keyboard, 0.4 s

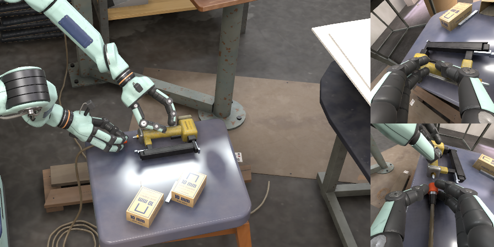R -157 1345 1374, 83 53 15, 25 -12 -96, 13, tips 0 -18 176, 15 14 176, -15 20 178. L -12 1314 1413, 68 57 -46, -71 36 -61, 12, tips 0 18 176, 15 -16 178, -15 -17 179. Camera 1852, 3 68 73, 100 -4 0

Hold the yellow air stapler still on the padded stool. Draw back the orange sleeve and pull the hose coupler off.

R> a2 f3 k6 l1 x13 L> x12 thumb 0 -1 1 middle 0 1 -1
